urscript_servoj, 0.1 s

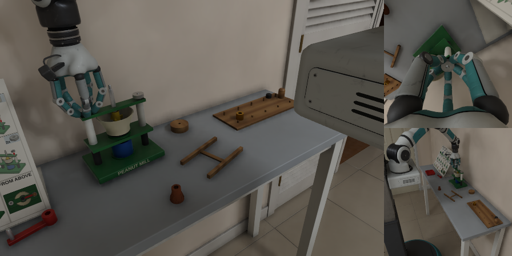R joints -33 56 72 0 53 33, 612 364 1029, 0 0 -100, 100 0 0, 23, tips 0 -19 146, 18 -6 146, 11 15 146, -12 17 147, -19 -6 147. Torso joints 863. Base. Camera -6 458 1288, 74 -46 -49, -55 -83 -4
servoj([-0.5813, 0.9733, 1.2498, 0.0011, 0.9182, 0.5779])
rq_move(218)
set_thumb([0.000, -0.019, 0.146])
set_index([0.018, -0.006, 0.146])
set_middle([0.011, 0.015, 0.146])
set_ring([-0.012, 0.017, 0.147])
set_little([-0.019, -0.006, 0.147])
set_torso([0.863])
set_base([0.000, 0.000, 0.0000])

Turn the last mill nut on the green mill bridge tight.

servoj([-0.5794, 0.9734, 1.2530, 0.0013, 0.9167, 0.6969])
rq_move(243)
set_thumb([0.000, -0.004, 0.139])
set_index([0.000, 0.003, 0.135])
set_middle([-0.001, -0.001, 0.134])
set_ring([-0.001, -0.004, 0.134])
set_little([0.004, -0.001, 0.134])
set_base([0.000, 0.000, 0.0003])
